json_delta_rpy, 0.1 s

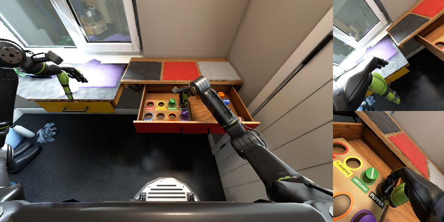R 586 -102 56, 1 1 -100, 98 20 1, 34, tips 15 20 124, 24 69 125, 6 70 125, -10 42 56, -22 42 51. L 480 383 239, 0 0 -100, -100 0 0, 96, tips 15 12 123, 21 -106 124, 4 -106 125, -13 -107 122, -28 -104 102. Base. Head 0 50. Camera 99 2 543, 64 0 -77, 0 -100 0

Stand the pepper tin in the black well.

{"right": {"grip": 0.42, "thumb": {"thumb_x": 0.0, "thumb_y": -2.2, "thumb_z": 0.0}, "index": {"index_x": 0.1, "index_y": 2.4, "index_z": -0.1}, "middle": {"middle_x": 0.0, "middle_y": 2.3, "middle_z": -0.1}}}
